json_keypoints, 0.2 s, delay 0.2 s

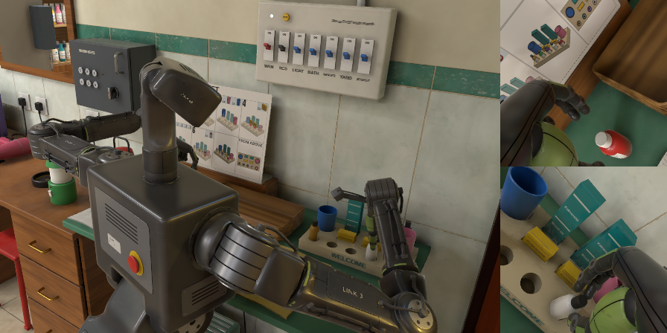R 546 -183 949, 7 -4 -100, 90 42 4, 23, tips 14 27 124, 24 66 125, 6 65 125, -10 43 56, -22 42 51. L 389 462 972, 0 0 -100, -98 18 0, 59, tips 14 -10 124, 24 -84 125, 6 -84 125, -10 -40 66, -22 -39 59. Base. Camera -384 -651 1559, 65 66 -39, 72 -69 4
{"right": {"points": [538.2, -178.2, 1069.0, 526.5, -192.6, 948.4, 565.8, -174.1, 950.2], "thumb": [14.5, 27.4, 124.2], "index": [23.6, 66.1, 125.3], "middle": [5.7, 65.5, 125.0], "ring": [-10.2, 42.9, 56.1], "little": [-22.0, 42.1, 51.2]}, "left": {"points": [389.5, 462.0, 1091.7, 350.5, 469.3, 971.8, 428.1, 455.2, 971.6], "thumb": [14.5, -10.0, 124.3], "index": [24.0, -83.7, 125.1], "middle": [5.9, -84.1, 125.2], "ring": [-9.9, -40.5, 65.8], "little": [-21.6, -39.1, 59.1]}, "base": [0.0, 0.0, 0.000]}

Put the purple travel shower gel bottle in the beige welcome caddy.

{"right": {"points": [537.6, -178.7, 1075.9, 523.0, -194.4, 955.2, 568.1, -173.2, 957.3], "thumb": [14.4, 24.4, 124.2], "index": [23.6, 69.1, 125.3], "middle": [5.7, 68.8, 125.0], "ring": [-10.1, 39.2, 64.4], "little": [-20.9, 39.4, 58.0]}, "left": {"points": [389.3, 461.8, 1091.8, 350.4, 469.2, 971.9, 428.0, 455.1, 971.8], "thumb": [14.5, -10.1, 124.3], "index": [24.0, -83.8, 125.1], "middle": [5.8, -84.2, 125.2], "ring": [-9.9, -40.6, 65.8], "little": [-21.2, -39.5, 58.9]}, "base": [0.1, 0.0, 0.000]}
